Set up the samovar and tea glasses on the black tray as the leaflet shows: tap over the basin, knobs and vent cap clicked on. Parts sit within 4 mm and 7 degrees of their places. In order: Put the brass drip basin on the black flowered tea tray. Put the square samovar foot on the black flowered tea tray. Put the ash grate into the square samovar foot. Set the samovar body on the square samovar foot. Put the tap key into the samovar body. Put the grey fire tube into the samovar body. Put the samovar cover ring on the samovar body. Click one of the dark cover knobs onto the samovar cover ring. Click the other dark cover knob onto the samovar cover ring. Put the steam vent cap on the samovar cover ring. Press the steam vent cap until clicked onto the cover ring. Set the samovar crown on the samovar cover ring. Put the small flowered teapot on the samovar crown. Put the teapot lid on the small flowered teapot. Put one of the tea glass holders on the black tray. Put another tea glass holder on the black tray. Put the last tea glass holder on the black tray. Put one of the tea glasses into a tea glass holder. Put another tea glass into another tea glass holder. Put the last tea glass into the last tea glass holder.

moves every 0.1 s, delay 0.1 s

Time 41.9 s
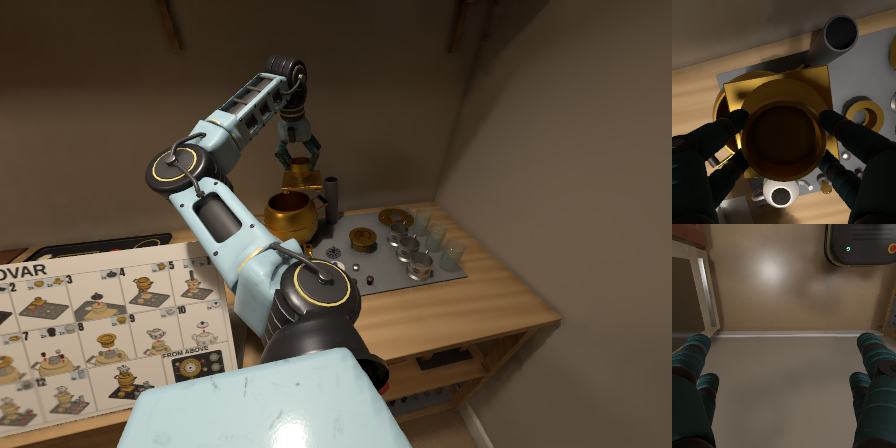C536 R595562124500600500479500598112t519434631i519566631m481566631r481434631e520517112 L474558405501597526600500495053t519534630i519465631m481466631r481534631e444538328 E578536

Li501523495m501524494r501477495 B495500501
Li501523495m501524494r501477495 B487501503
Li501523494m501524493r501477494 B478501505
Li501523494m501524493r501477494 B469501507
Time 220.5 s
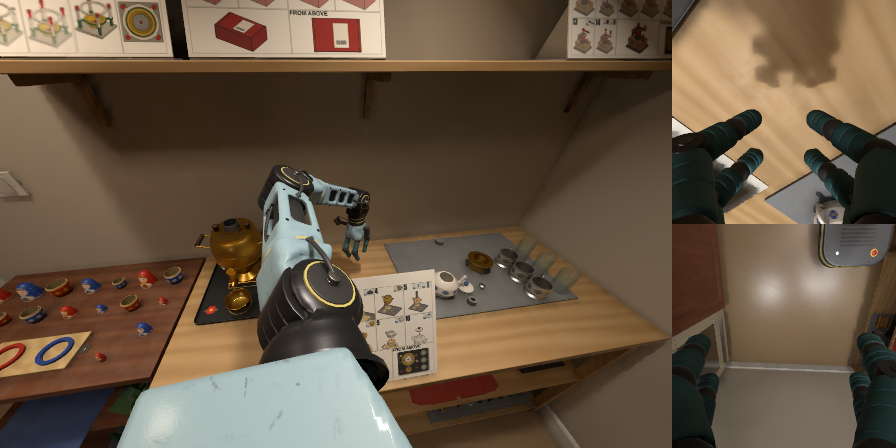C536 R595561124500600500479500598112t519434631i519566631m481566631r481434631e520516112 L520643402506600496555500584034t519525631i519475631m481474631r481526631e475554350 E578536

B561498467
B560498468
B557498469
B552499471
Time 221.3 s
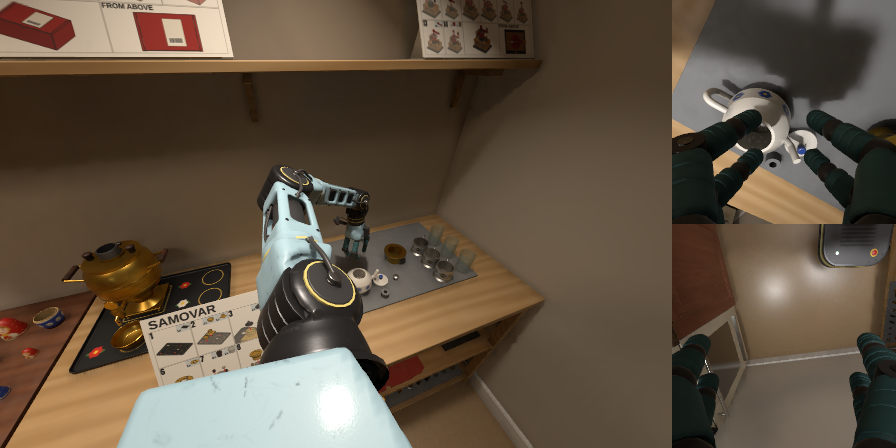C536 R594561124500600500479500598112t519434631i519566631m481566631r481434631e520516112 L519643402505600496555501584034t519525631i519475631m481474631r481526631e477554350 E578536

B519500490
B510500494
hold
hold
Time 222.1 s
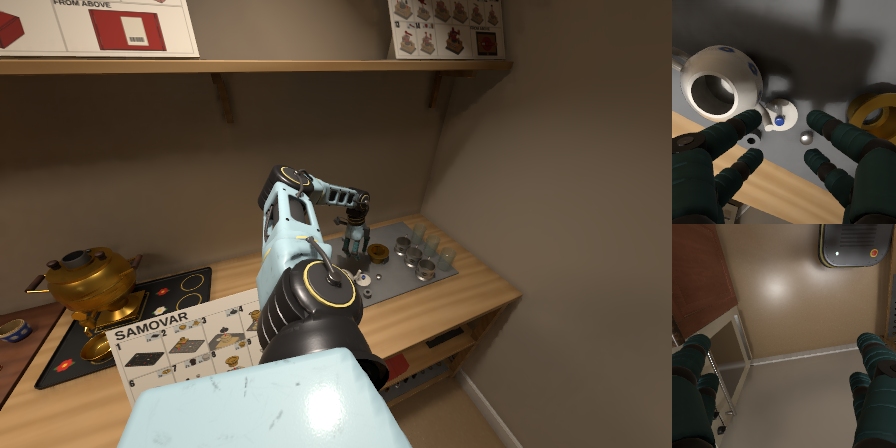C536 R595561124500600500479500598112t519434631i519566631m481566631r481434631e520516113 L520643402506600496555500584034t519525631i519475631m481474631r481526631e475554350 E578536

hold
hold
L502498499500493499500
L509498498499486498500
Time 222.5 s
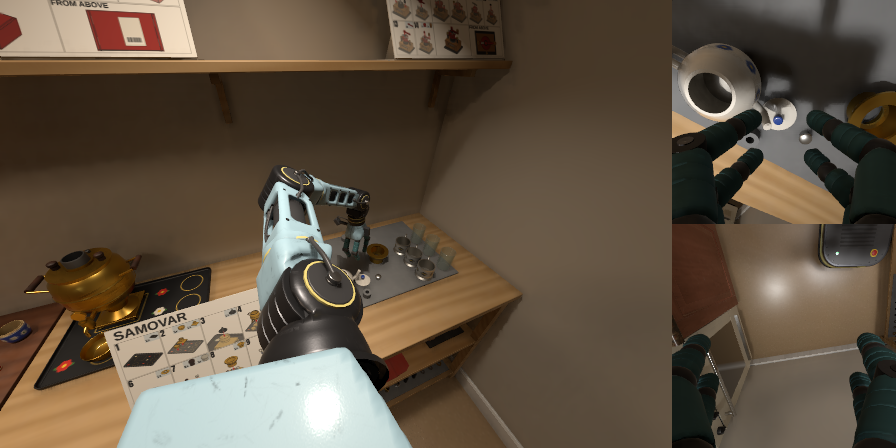C536 R595561124500600500479500598112t519434631i519566631m481566631r481434631e520516113 L520643402506600496555500584034t519525631i519475631m481474631r481526631e474554350 E578536

L521506496499482498500
L531515495499481498500
L540524494499481497500
L545529493500480497500
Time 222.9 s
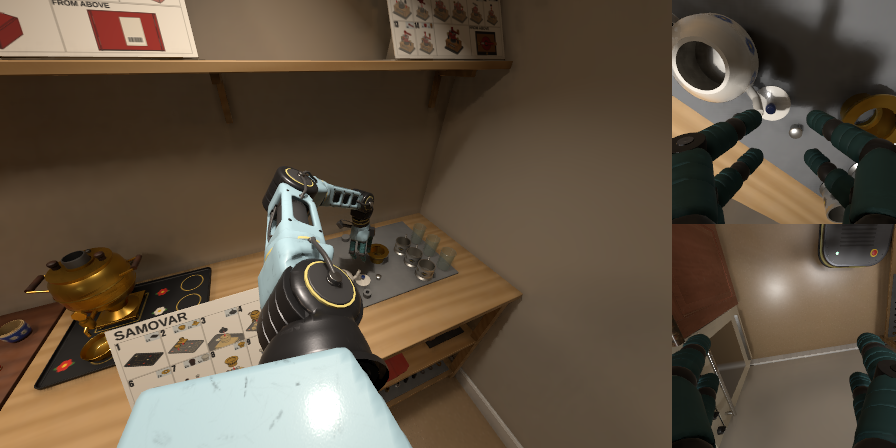C536 R595561124500600500479500598112t519434631i519566631m481566631r481434631e520516113 L526645402508600496539501592034t519525631i519475631m481474631r481526631e478555351 E578536

L546530493500479497500
L543528493500479497500
L533525495500479497500
L522522496501480497500
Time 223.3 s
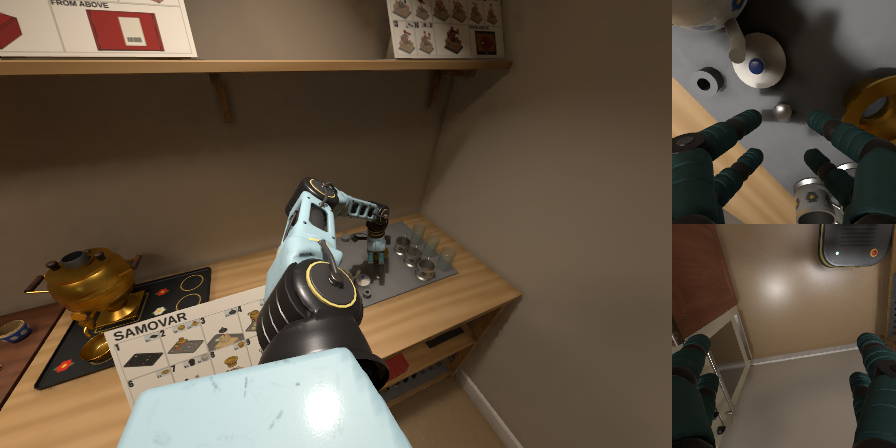C536 R595561124500600500479500598112t519434631i519566631m481566631r481434631e520516112 L541655400512599497515501599034t519525631i519475631m481474631r481526631e489562352 E578536

L511514497501486498500
hold
hold
hold
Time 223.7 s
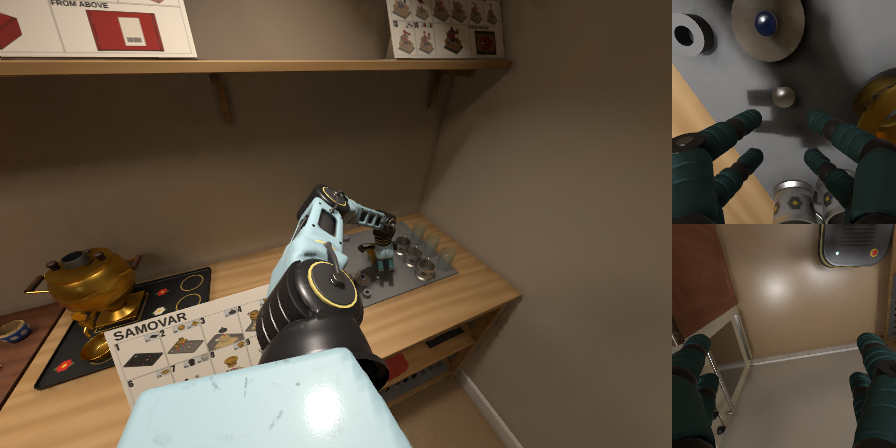C536 R594561124500600500479500598112t519434631i519566631m481566631r481434631e519516112 L547660399515599500497500600034t519525631i519475631m481474631r481526631e493566352 E578536

hold
L500511500
L500522500
L500529500
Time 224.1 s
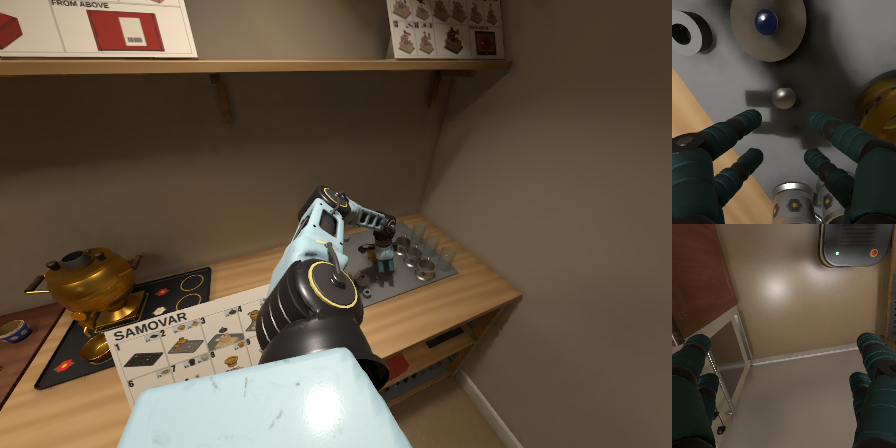C536 R595561124500600500479500598112t519434631i519566631m481566631r481434631e520516113 L547663399515599500497500600034t519525631i519475631m481474631r481526631e494566352 E578536

L500528500
L500519500
hold
hold
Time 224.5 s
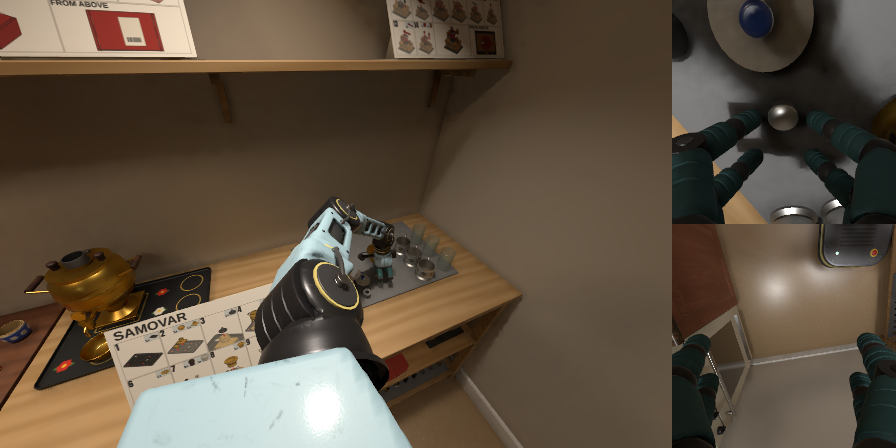C536 R595561124500600500479500598112t519434631i519566631m481566631r481434631e519516112 L547671399515599500497500600034t519525631i519475631m481474631r481526631e499572350 E578536

Lt500495500i500505500m500505500r500495500
Lt500489500i500511500m500511500r500489500
Li500511500m500511500r500489500
hold
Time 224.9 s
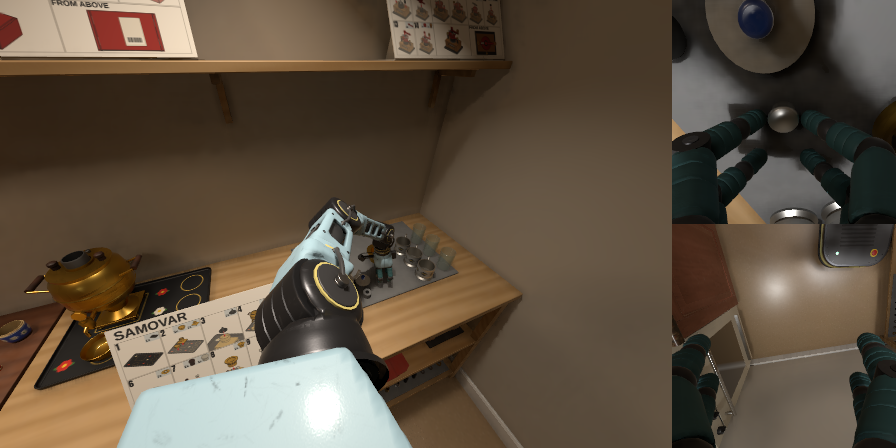C536 R595561124500600500479500598112t519434631i519566631m481566631r481434631e519516113 L547671399515599500497500600022t519519631i519480631m481480631r481520631e499573350 E578536

Lt500499499i500504498m500503499r500497499
L499500499t500496498i500509496m500506497r500495497
L499498499t500493497i500513495m500508496r500492496
L499491499i500511496
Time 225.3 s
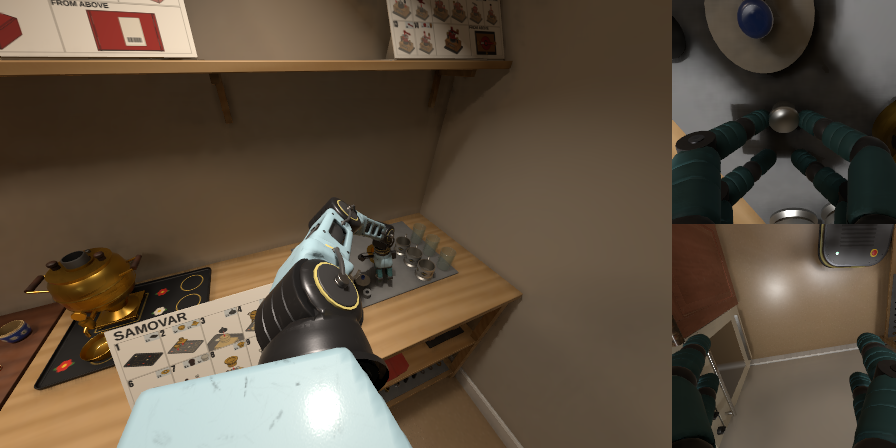C536 R595561124500600500479500598112t519434631i519566631m481566631r481434631e519516113 L547672399515599500497500600018t519517631i519483631m481487629r481513629e499573350 E578536

L499483500t500491497i500512496m500507498r500493498
L499477499
L499475500
L499482499
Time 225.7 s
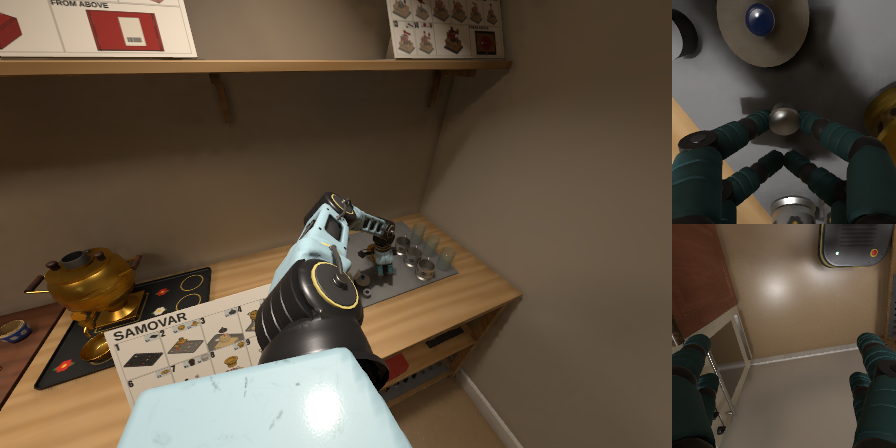C536 R595561124500600500479500598112t519434631i519566631m481566631r481434631e519516112 L547667399515599501497500600014t519515630i519485630m481493627r481507627e497570351 E578536

L500490499
hold
hold
hold
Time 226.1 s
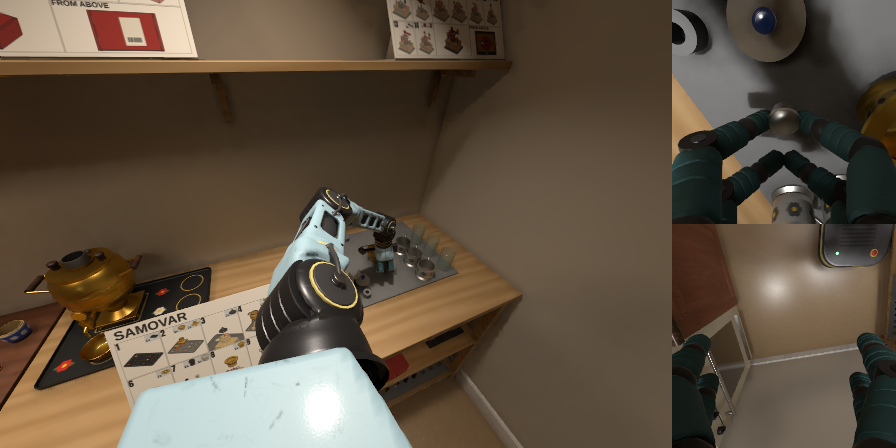C536 R595561124500600500479500598112t519434631i519566631m481566631r481434631e520516113 L547663399515599501497500600014t519515630i519485630m481493628r481507627e495567352 E578536

hold
L496491500500494499500
L491483502500488499500
L478474507500484500500
L466469511500483500500
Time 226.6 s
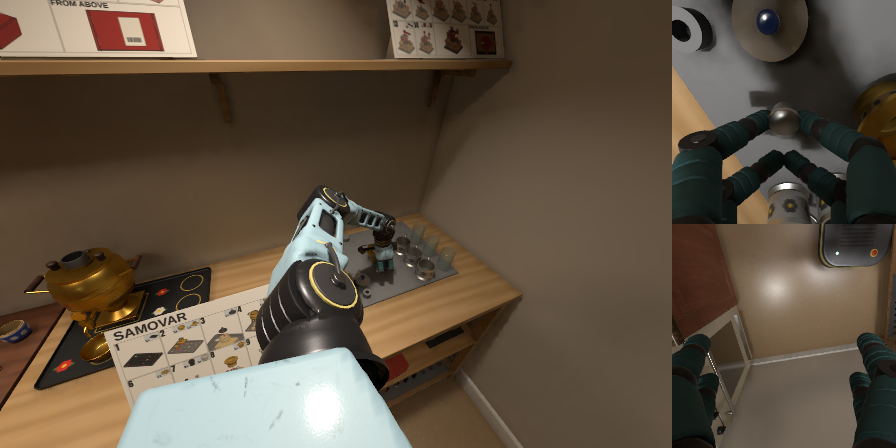C536 R595561124500600500479500598112t519434631i519566631m481566631r481434631e519516112 L546661399515599501491500600014t519515630i519485630m481493628r481507627e492566352 E578536

L456464514500485500500
L453461513499488500500
L457467511499489500500
L465476509499489500500
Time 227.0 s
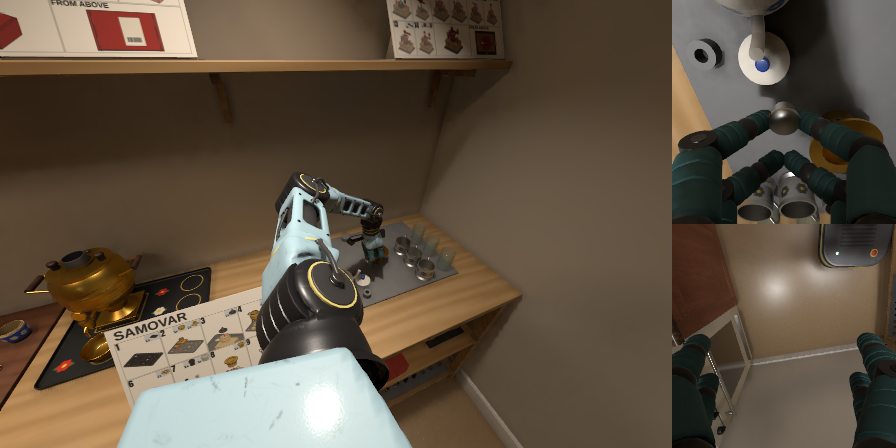C536 R595561124500600500479500598112t519434631i519566631m481566631r481434631e519516113 L536651403515599504475499597014t519515630i519485630m481493628r481507627e481557352 E578536

L477487505500491500500
hold
hold
hold
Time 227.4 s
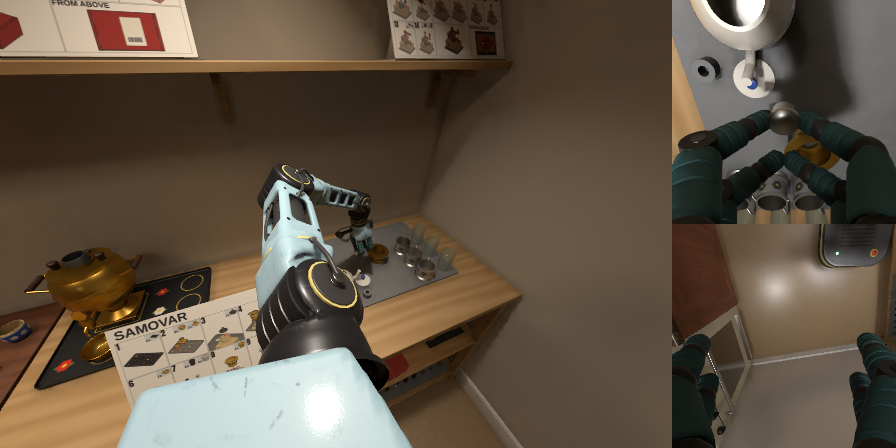C536 R595561124500600500479500598112t519434631i519566631m481566631r481434631e520516113 L525643406514599506463500593014t519515630i519485630m481493628r481507627e475553350 E578536

hold
B499500500
B493499501
B482497504
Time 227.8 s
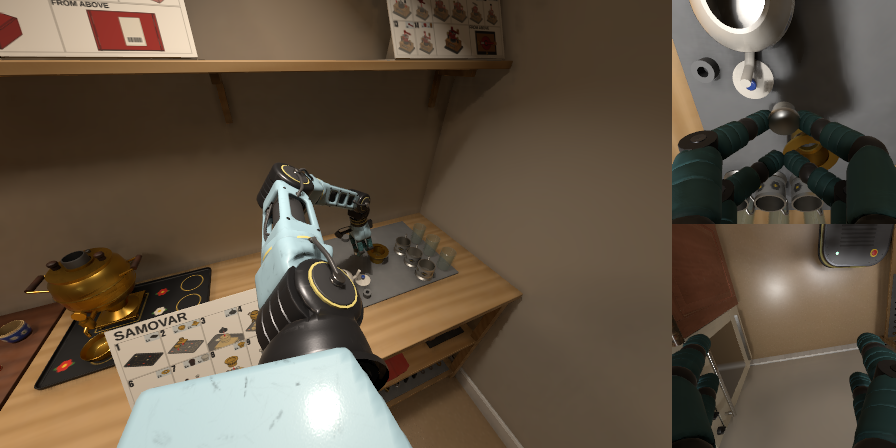C536 R595561124500600500479500598112t519434631i519566631m481566631r481434631e520516112 L524643406514599506463500593014t519515630i519485630m481493628r481507627e474553350 E578536

B469495507
B457493509
B448491510
B443490512
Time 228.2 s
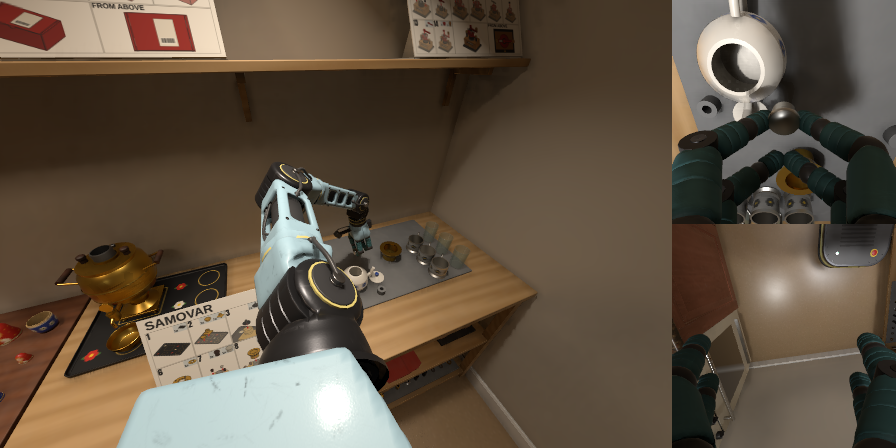C536 R594561123500600500479500598112t519434631i519566631m481566631r481434631e520516113 L523643406514599506463500593014t519515630i519485630m481493628r481507627e475552350 E578536

B440490513
B440490513
B443491512
L500499500 B449492511
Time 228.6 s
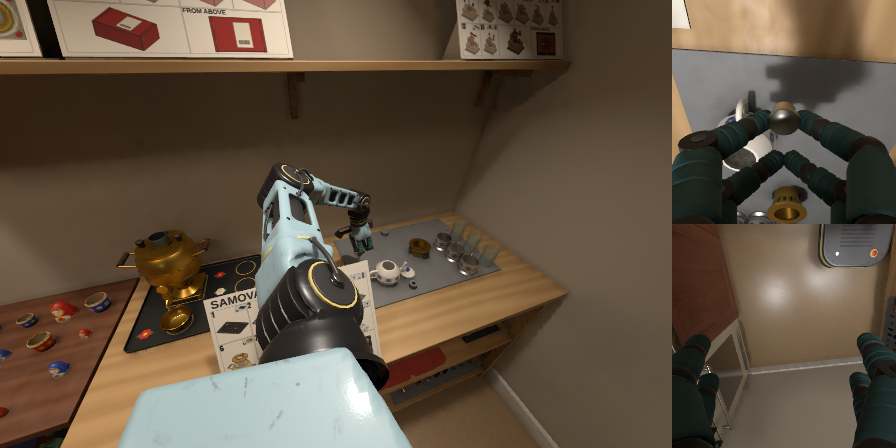C536 R595561124500600500479500598112t519434631i519566631m481566631r481434631e523516114 L525643406514599506463500593014t519515630i519485630m481493628r481507627e478553351 E578536

B458493509
B469494506
B481497504
B491499502
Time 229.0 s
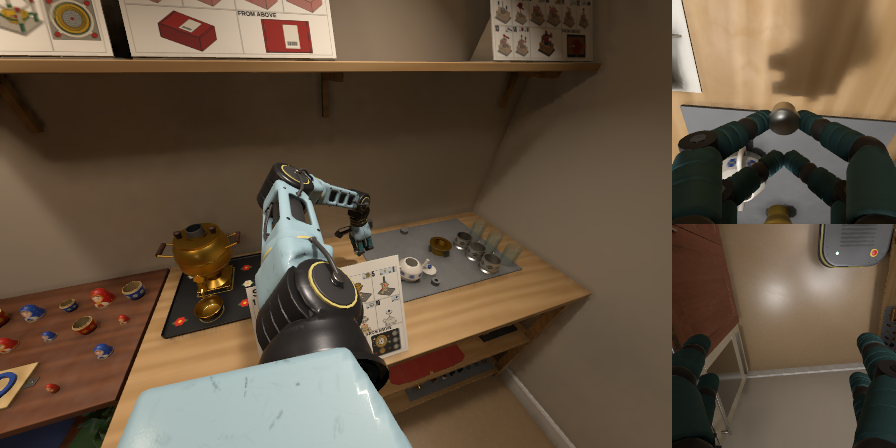C536 R595561124500600500479500598112t519434631i519566631m481566631r481434631e523516114 L525643407515599506463500593014t519515630i519485630m481493628r481507627e478553351 E578536

B491501502
B481501504
B467502507
B455502509
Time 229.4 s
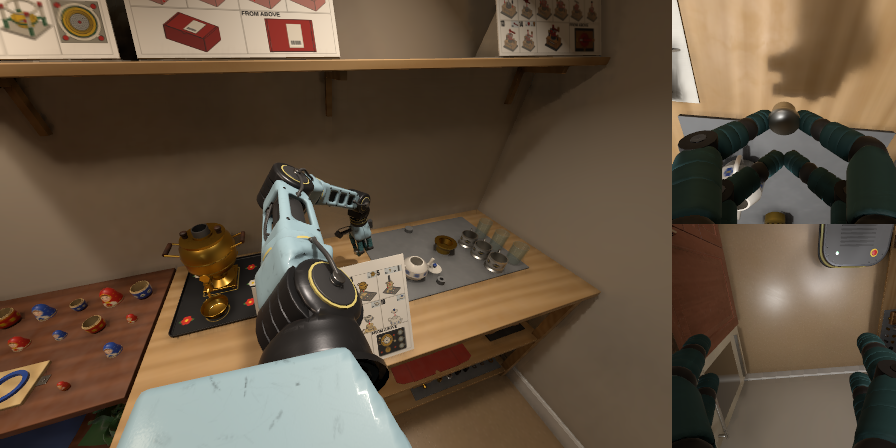C536 R594562124499600500479500598112t519434631i519566631m481566631r481434631e518516112 L523644406513599506463500593014t519515630i519485630m481493628r481507627e473553350 E578536

B447503511
B441503513
B439503513
B440503513
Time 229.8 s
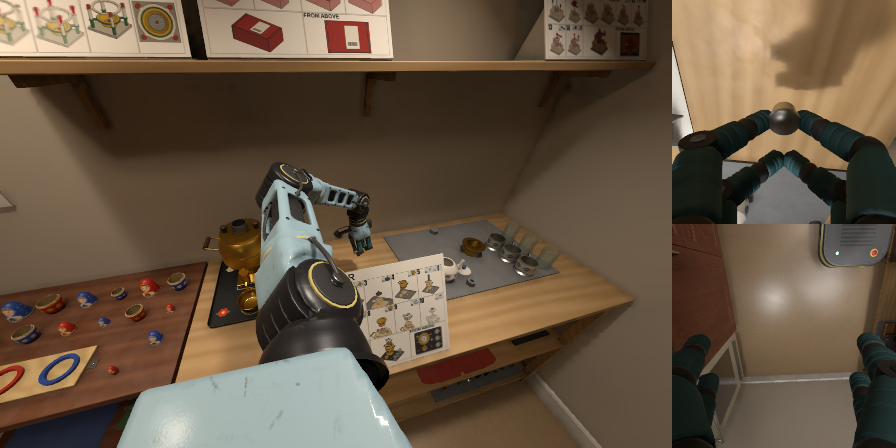C536 R594561124500600500479500598112t519434631i519566631m481566631r481434631e523516113 L524643406514599506463500593014t519515630i519485630m481493628r481507627e479553351 E578536

B444503512
B450502511
B459502509
B470502506
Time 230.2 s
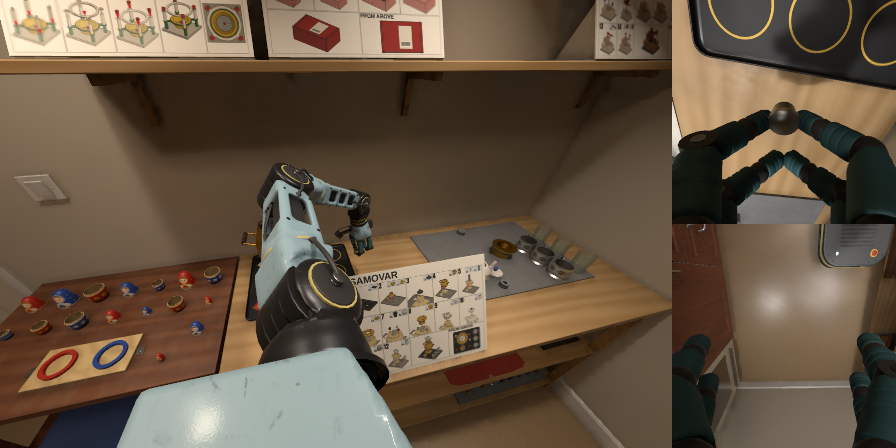C536 R595561124500600500479500598112t519434631i519566631m481566631r481434631e521516112 L525643406514599506463500593014t519515630i519485630m481493628r481507627e475553350 E578536

B482501503
hold
hold
hold
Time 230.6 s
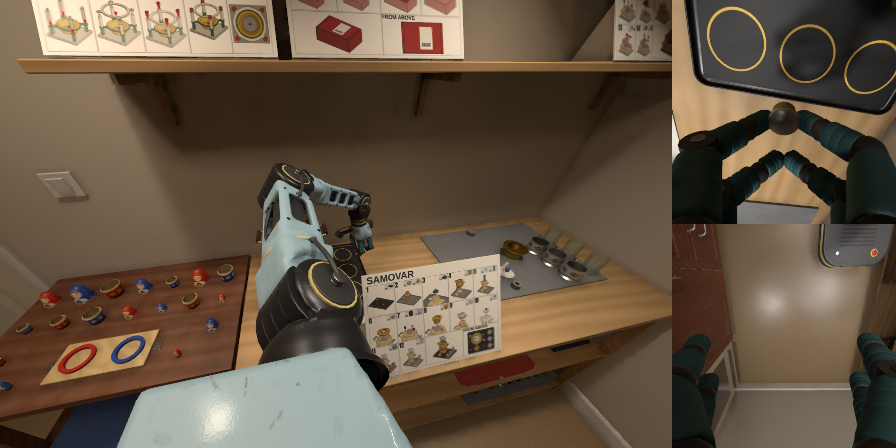C536 R595561124500600500479500598112t519434631i519566631m481566631r481434631e521516113 L525643406515599506463500593014t519515630i519485630m481493628r481507627e476553350 E578536

hold
hold
hold
hold
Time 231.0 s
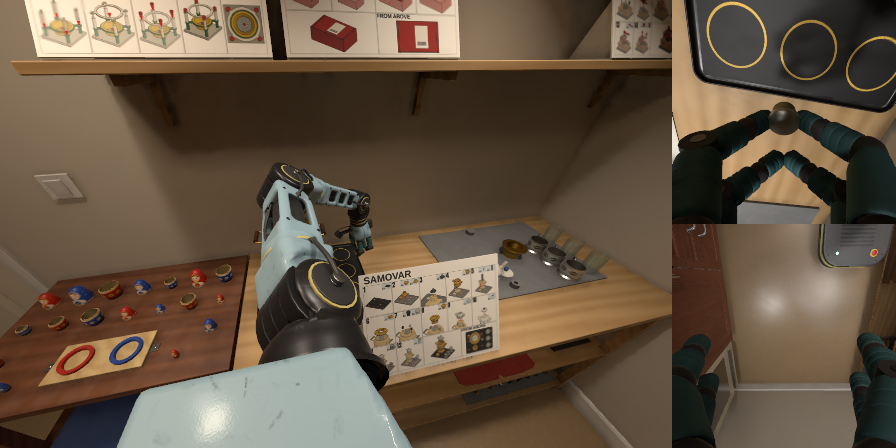C536 R595561124500600500479500598112t519434631i519566631m481566631r481434631e520516113 L524643406514599506463500593014t519515630i519485630m481493628r481507627e474553350 E578536

hold
L496490501500495500500
L489480504500490500500
L478469508500485500500
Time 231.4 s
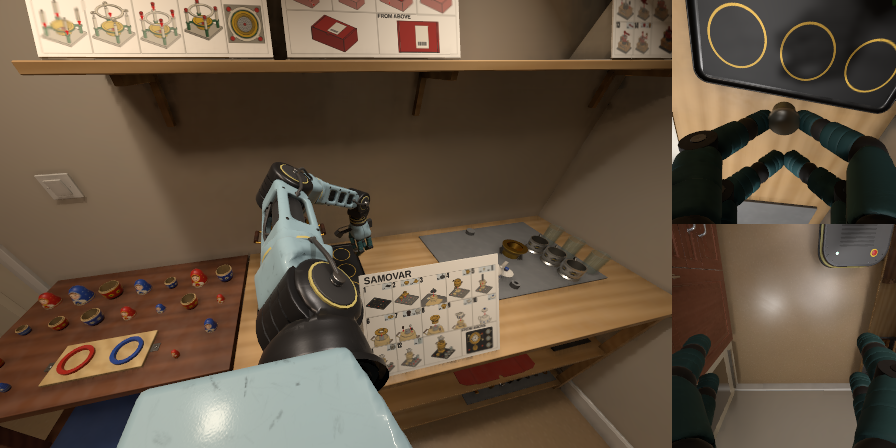C536 R595561124500600500479500598112t519434631i519566631m481566631r481434631e519516112 L523642407514599506460500592014t519515630i519485630m481493628r481507627e474553350 E578536

L469462512500482500500
L461459516500481500500
L457458519500481500500
L455459521500481500500
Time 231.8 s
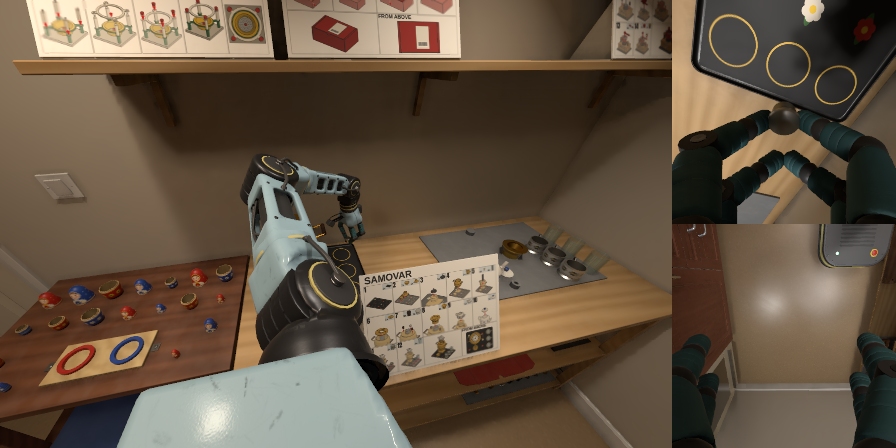C536 R595561124500600500479500598112t519434631i519566631m481566631r481434631e520516113 L513629411512599509442499582014t519515630i519485630m481493628r481507627e468547347 E578536

L454460522499480500500
L453461523499480500500
L451464523500479500500e494496497
L448468523500479500500e496499498
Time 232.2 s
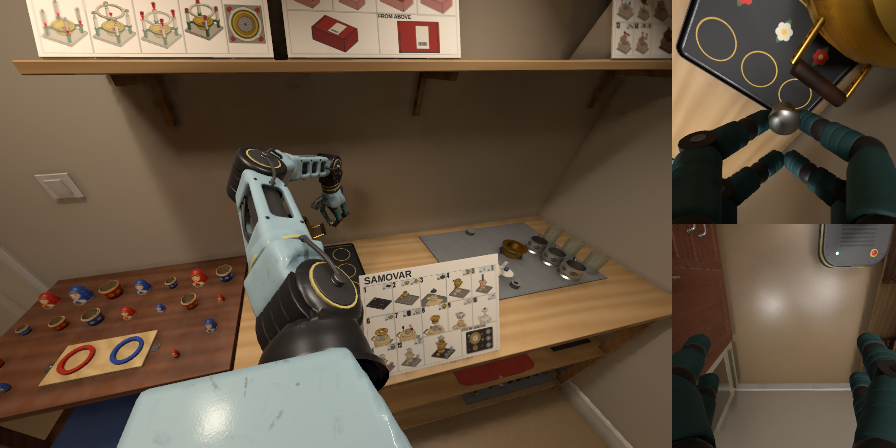C536 R595561124500600500479500598112t519434631i519566631m481566631r481434631e520516113 L497616419510599511425500566014t519515630i519485630m481493628r481507627e463543345 E578536

L445473521500478500500e498502500
L442480518500478500500
L440487514500479501500
L439494509500480501500
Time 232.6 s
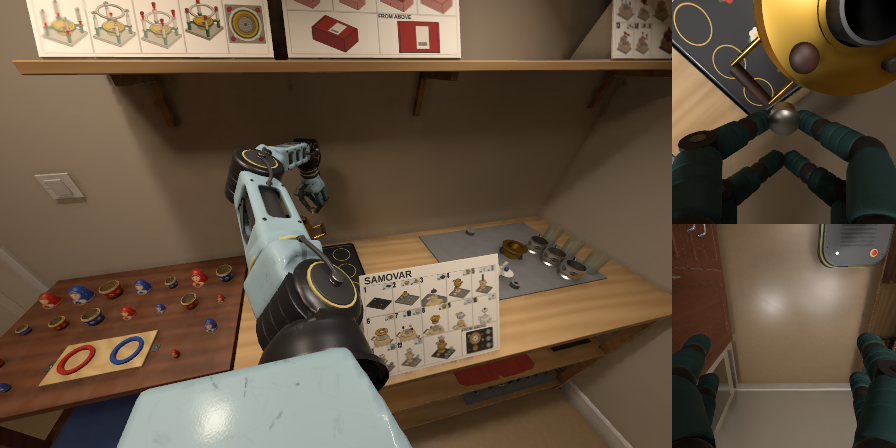C536 R595561124500600500479500598112t519434631i519566631m481566631r481434631e520516112 L481608426508599513412501547014t519515630i519485630m481493628r481507627e462543344 E578536

L442500506500481501500
L453506503500481501500
L465509502501483501500
L480507501501488501500
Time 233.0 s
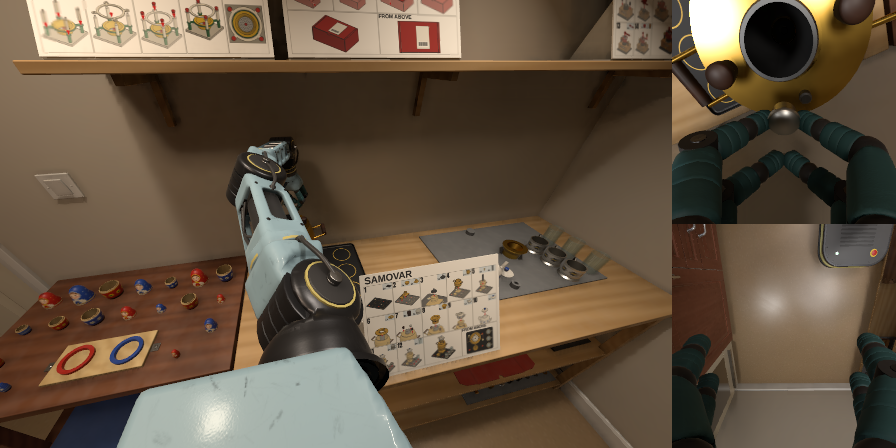C536 R595561124500600500479500598112t519434631i519566631m481566631r481434631e520516113 L460607428505599514403501523014t519515630i519485630m481493628r481507627e463546345 E578536

hold
hold
hold
hold
L499502500
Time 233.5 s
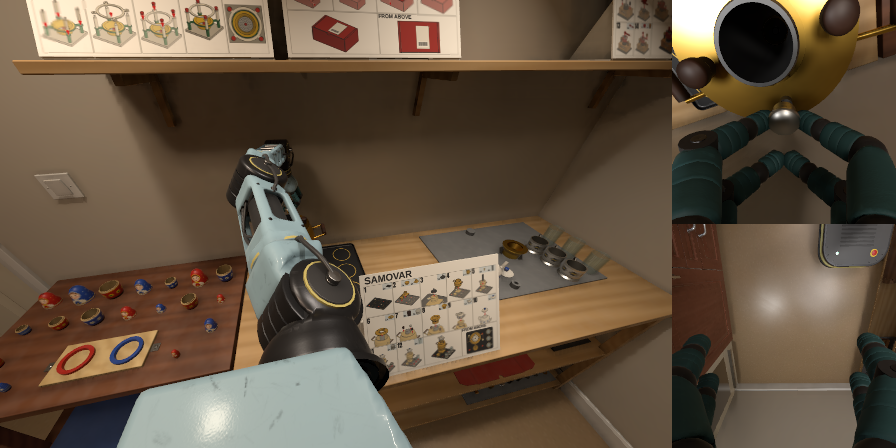C536 R595561124500600500479500598112t519434631i519566631m481566631r481434631e520516113 L457609429503599515401500515014t519515630i519485630m481493628r481507627e463547345 E578536

L498505501499499500500
L498508501
L500510500
L500510499
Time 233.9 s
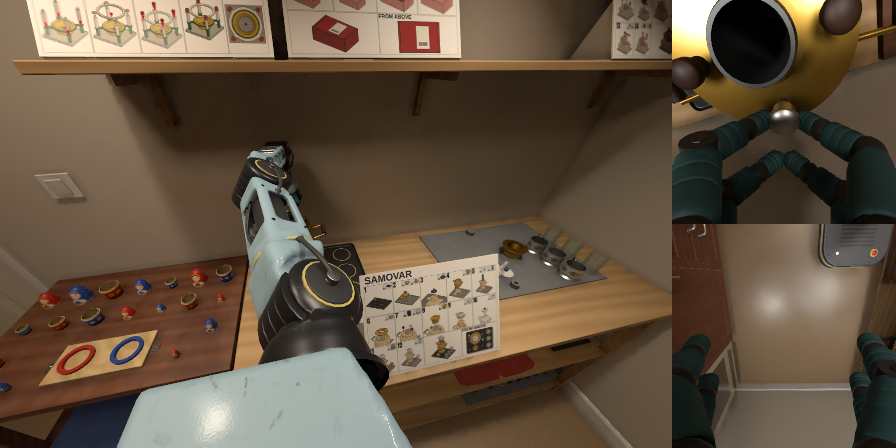C536 R595561124500600500479500598112t519434631i519566631m481566631r481434631e520516112 L456611429503599514401501514014t519515630i519485630m481493628r481507627e465549346 E578536

L500508499t500495498i500508497m500502499
L499505499t500498500i500503500m500501500r500499500
Lt500501500i500499500m500499500r500501500
Lt500503500i500497500m500497500r500503500
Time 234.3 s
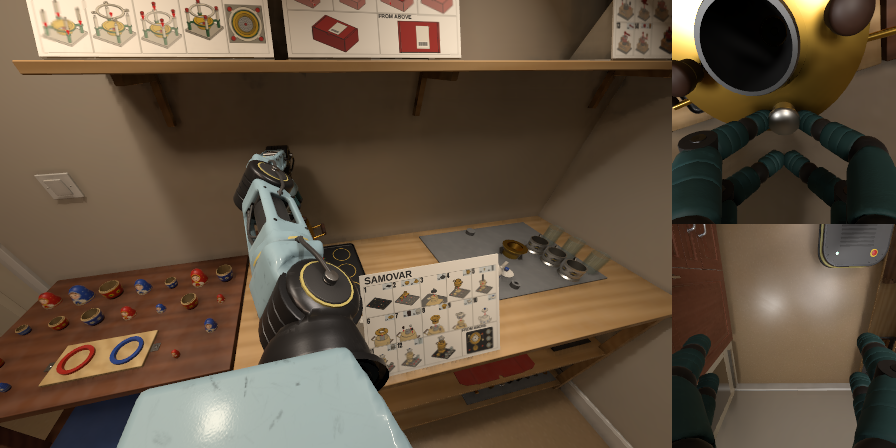C536 R595561124500600500479500598112t519434631i519566631m481566631r481434631e520516112 L456614429503599514401501514015t519516630i519484631m481493628r481507628e465550346 E578536

Lt500505499i500495499m500495500r500505500
Lt500508500i500493500m500488502r500511502
Lt500507501m500488503r500512503
Lt500503502i500497501m500489503r500511503
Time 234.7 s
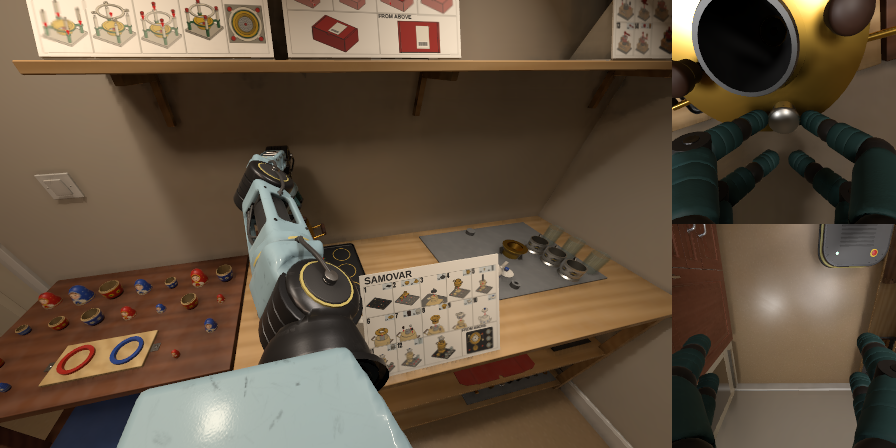C536 R595561124500600500479500598112t519434631i519566631m481566631r481434631e520516112 L456614429502599514401500514027t519522630i519479630m481486629r481514629e465550346 E578536

L500499499t500500501
L500494499t500499500m500496501r500504501
L500489498
L500485498501500500500
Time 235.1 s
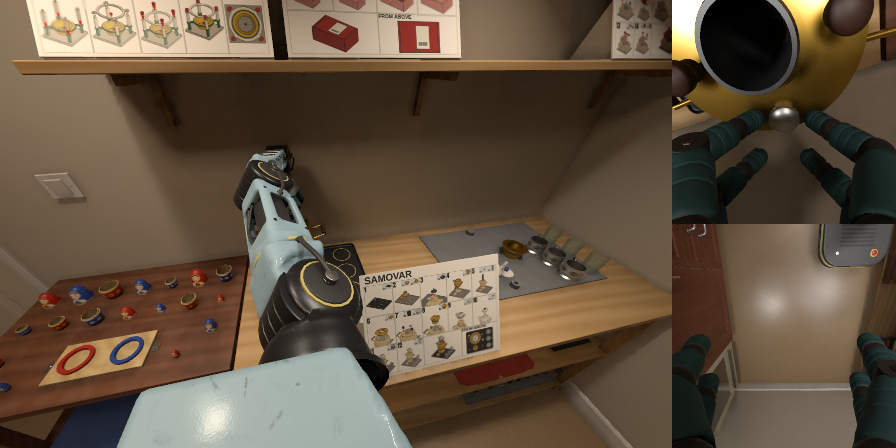C536 R595561124500600500479500598112t519434631i519566631m481566631r481434631e520516112 L456613429502599514401500514030t519523631i519477631m481478631r481522631e465550346 E578536

L500485498m500499500r500501500
L500489499
L500493499
hold
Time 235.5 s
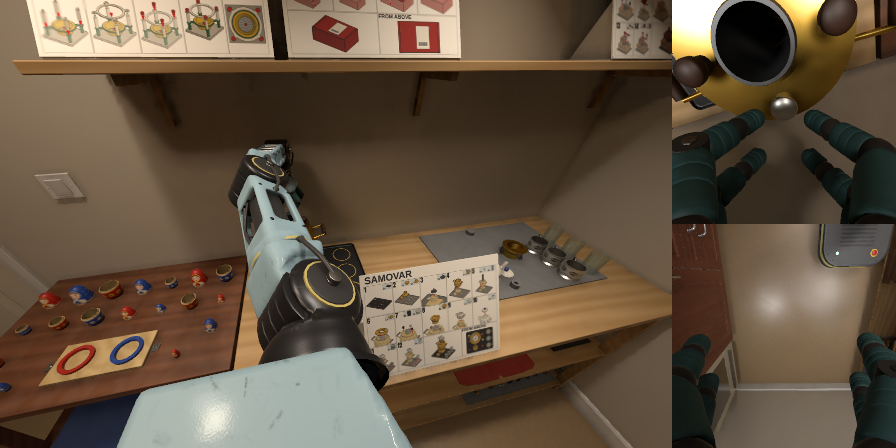C536 R595561124500600500479500598112t519434631i519566631m481566631r481434631e520516113 L456609429502599515401500514030t519523631i519477631m481477631r481523631e464547345 E578536

Lt500496500i500505500m500505500r500495500
L500500499
Lt500496500i500505500m500505500
Lt500496500i500505500m500505500r500495500
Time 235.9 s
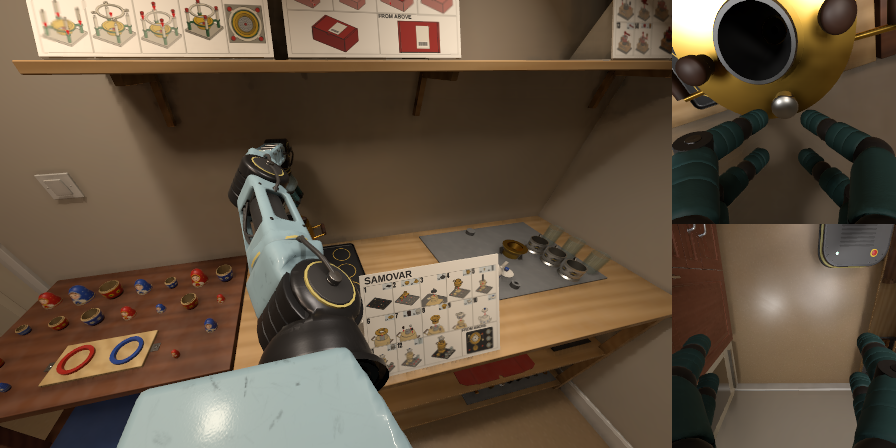C536 R595561124500600500479500598112t519434631i519566631m481566631r481434631e520516112 L456609429502599515401500514023t519520631i519481631m481480631r481520631e463547345 E578536

Lt500496500i500505500m500505500r500495500
Lt500496500i500505500m500505500r500495500
Lt500496500i500505500m500505500r500495500
Lt500496500i500505500m500505500r500495500
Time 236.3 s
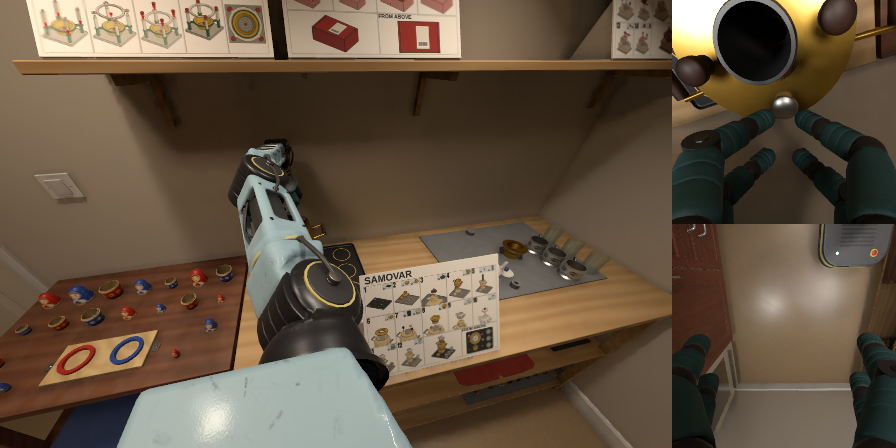C536 R595561124500600500479500598112t519434631i519566631m481566631r481434631e520516112 L456609429502599515401500514013t519515631i519486631m481486631r481515631e463547345 E578536

Lt500496500r500496500
Lt500499500i500502499m500502499r500498499
Lt500496498i500507497m500507497r500493497
Lt500499499i500502499m500502499r500498499
Lt500496499i500506498m500506498r500494498
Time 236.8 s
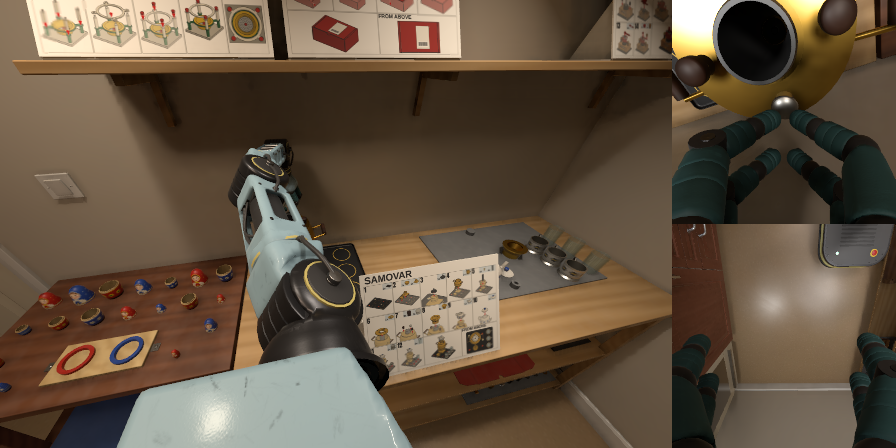C536 R595561124500600500479500598112t519434631i519566631m481566631r481434631e520516112 L456609429502599515401500514005t519511630i519491630m481490630r481510630e463547345 E578536

Lt500495499i500509497m500509497r500491497
Lt500494498i500510496m500510496r500490496
Lt500503502i500496502m500497502r500504502
Lt500502502r500504502
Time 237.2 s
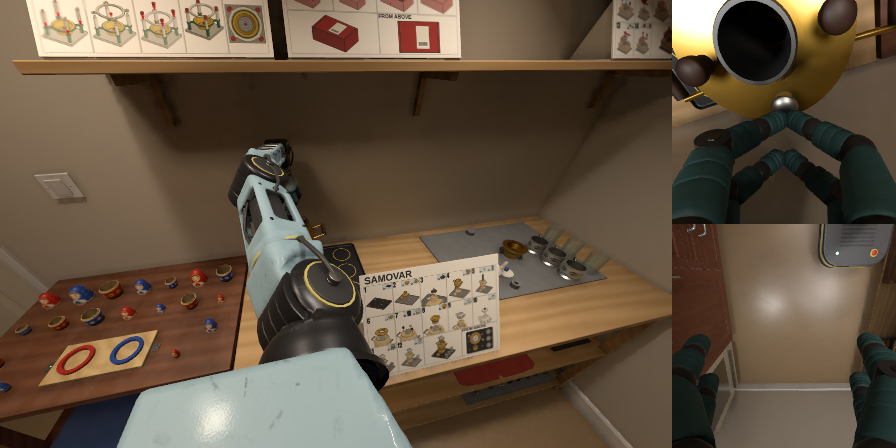C536 R595561124500600500479500598112t519434631i519566631m481566631r481434631e520516112 L456609429502599515401500514000t519508630i519496629m481494629r481506629e463547345 E578536

L500503499t500501501i500495502
L500507499
L500509499
L500509499m500499500
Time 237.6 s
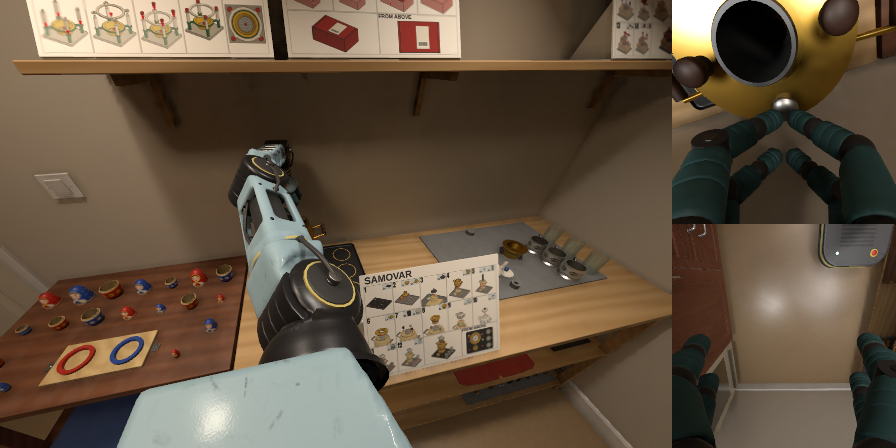C536 R595561124500600500479500598112t519434631i519566631m481566631r481434631e520516113 L456610429502599514401500514002t519510631i519491631m481491631r481510631e463547345 E578536

L500509500
hold
L500503501i500499501
L500499501t501507501i500492501m500493500r500507500
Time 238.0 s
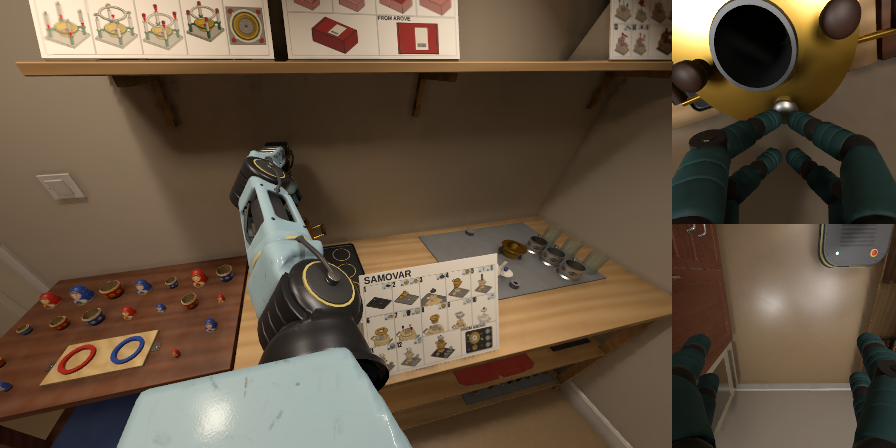C536 R595562124500600500479500598112t519434631i519566631m481566631r481434631e520516113 L456610429502599515401500514003t518510630i519490631m481490631r481510631e464548347 E578536

Lt501517501i500483501m500486500r500514500
L499498501t501518500i500483500
Lt500509500i500491500
Lt500501500
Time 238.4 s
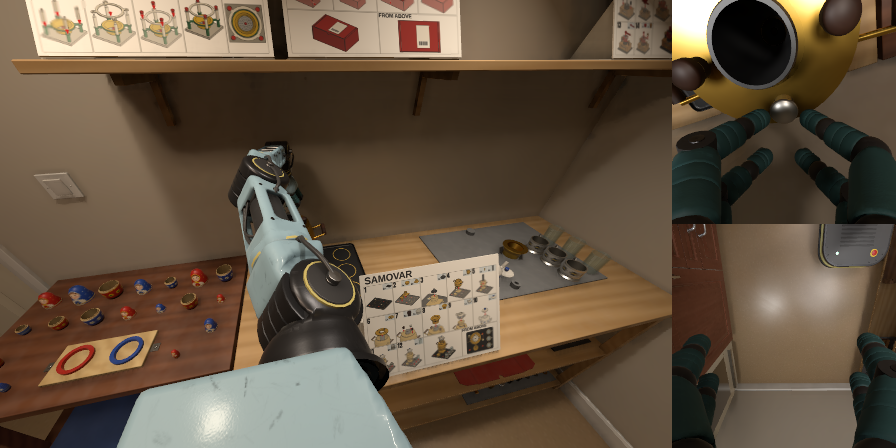C536 R595561124500600500479500598112t519434631i519566631m481566631r481434631e520516112 L456610429502599514401500514028t519523631i519478632m481480631r481520631e464547345 E578536

Li500501500
L500500499t500498500
L500503500
L500507500
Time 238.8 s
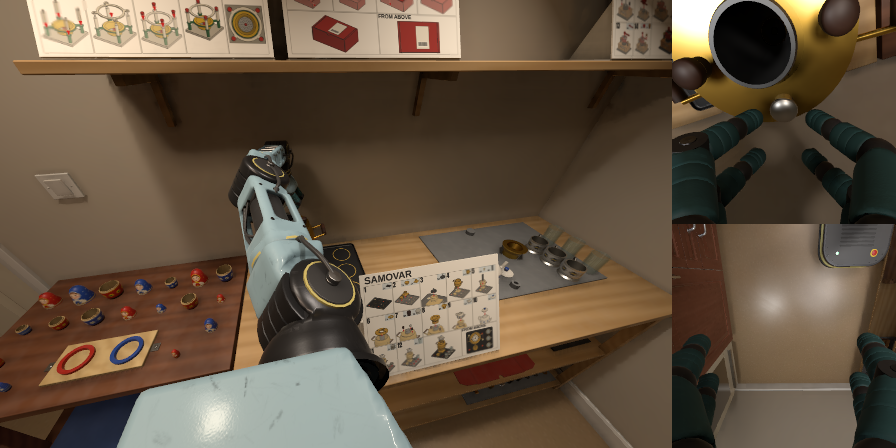C536 R595561124500600500479500598112t519434631i519566631m481566631r481434631e520516113 L456610429502599515401500514032t519524631i519476631m481477631r481524631e463548346 E578536

L500509499
L500509499
hold
hold
